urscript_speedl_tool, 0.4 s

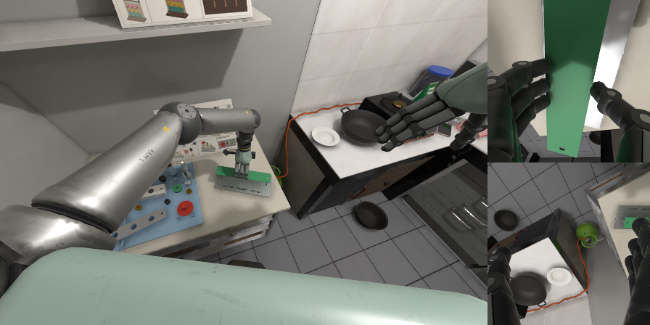R 376 247 243, 0 100 0, -99 0 10, 126, tips 0 -75 145, 23 74 147, 0 74 147, -23 74 147. L -4 683 450, -3 98 -21, 18 22 96, 43, tips 0 33 145, 23 -28 147, 0 -28 147, -23 -28 147. Base. Camera 1607, 0 80 60, 100 0 0

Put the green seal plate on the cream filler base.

speedl(in_tool([0.000, 0.000, 0.000, 0.00, 0.00, 0.00]), a=5) # right
rq_move(0) # right
set_thumb([0.000, 0.000, 0.000]) # right
set_index([0.000, 0.000, 0.000]) # right
set_middle([0.000, 0.000, 0.000]) # right
set_ring([0.000, 0.000, 0.000]) # right
speedl(in_tool([-0.007, 0.010, 0.018, 0.05, 0.01, -0.03]), a=5) # left
rq_move(198) # left
set_thumb([0.000, 0.000, 0.000]) # left
set_index([0.000, 0.000, 0.000]) # left
set_middle([0.000, 0.000, 0.000]) # left
set_ring([0.000, 0.000, 0.000]) # left
set_base([0.000, 0.000, 0.000])
